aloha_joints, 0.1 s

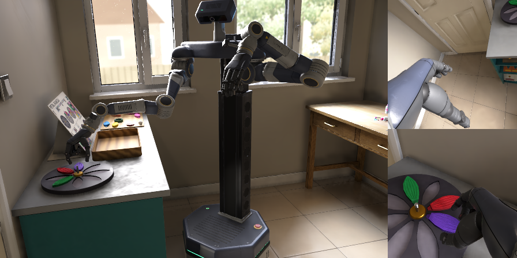R joints -14 62 61 49 -33 -51 10, 736 -264 52, 22 32 -92, 82 -57 0, 34, tips 15 12 124, 15 80 125, 7 43 74, -10 40 66, -21 39 59. L joints 80 95 -47 116 91 -97 37, 395 298 343, 0 0 -100, -100 0 0, 96, tips 15 12 123, 21 -106 124, 4 -106 125, -13 -107 122, -28 -104 102. Torso joints 554. Base. Camera 1420 916 547, -75 -60 -28, -61 79 -4
[1.389, 1.654, -0.818, 2.026, 1.584, -1.695, 0.648, 1.00, 0.015, 0.012, 0.123, 0.021, -0.106, 0.124, 0.004, -0.106, 0.125, -0.013, -0.107, 0.122, -0.028, -0.104, 0.102, -0.252, 1.074, 1.063, 0.857, -0.584, -0.891, 0.170, 0.36, 0.015, 0.012, 0.124, 0.015, 0.080, 0.125, 0.007, 0.043, 0.074, -0.010, 0.040, 0.066, -0.021, 0.039, 0.059, 0.554, 0.000, 0.000, 0.000]

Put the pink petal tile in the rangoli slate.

[1.390, 1.654, -0.816, 2.026, 1.585, -1.695, 0.648, 1.00, 0.015, 0.012, 0.123, 0.021, -0.106, 0.124, 0.004, -0.106, 0.125, -0.013, -0.107, 0.122, -0.028, -0.104, 0.102, -0.316, 1.094, 1.049, 1.040, -0.619, -1.024, 0.206, 0.37, 0.015, 0.012, 0.124, 0.015, 0.081, 0.125, 0.007, 0.043, 0.074, -0.010, 0.040, 0.066, -0.021, 0.039, 0.059, 0.554, 0.000, 0.000, 0.000]
